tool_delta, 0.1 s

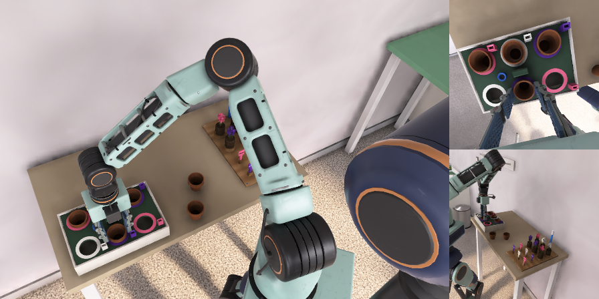R -222 941 483, 0 100 0, 87 0 50, 50. Base. Camera 1018, 6 77 64, 100 -7 0

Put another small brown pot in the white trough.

R500500503500500500515 B500500500
